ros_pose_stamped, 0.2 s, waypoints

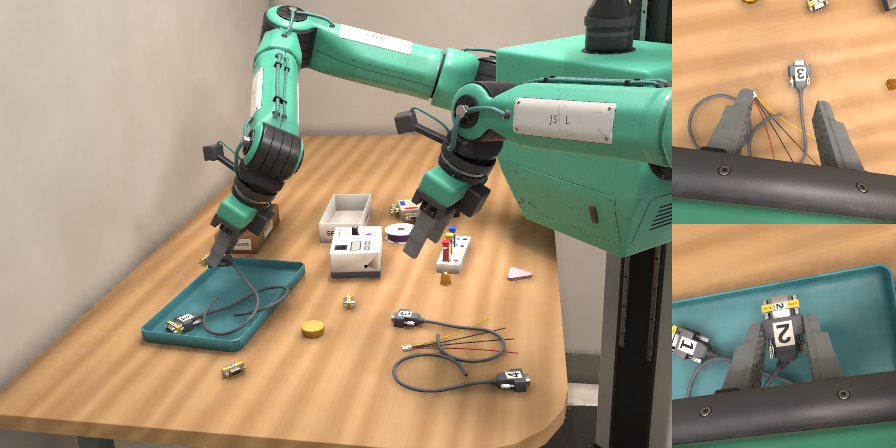R 647 -237 76, 37 -39 -84, -73 -68 -1, 32. L 457 71 154, 21 -41 -89, -89 -45 0, 50. Base. Camera 1000 885 557, -42 -83 -36, -88 47 -7
right_pose: {position: {x: 0.6471, y: -0.2367, z: 0.0759}, orientation: {x: 0.880, y: -0.383, z: 0.258, w: 0.109}}
right_gripper: {position: 0.0319}
left_pose: {position: {x: 0.4569, y: 0.0712, z: 0.1544}, orientation: {x: 0.827, y: -0.509, z: 0.203, w: 0.126}}
left_gripper: {position: 0.0500}
base: {forward: 0.0000, left: 0.0000, turn_left: 0.000}

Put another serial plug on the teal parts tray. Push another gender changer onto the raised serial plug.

right_pose: {position: {x: 0.6497, y: -0.2344, z: 0.0347}, orientation: {x: 0.881, y: -0.381, z: 0.259, w: 0.108}}
right_gripper: {position: 0.0224}
left_pose: {position: {x: 0.4574, y: 0.0709, z: 0.1546}, orientation: {x: 0.827, y: -0.509, z: 0.203, w: 0.125}}
base: {forward: 0.0004, left: 0.0000, turn_left: 0.001}
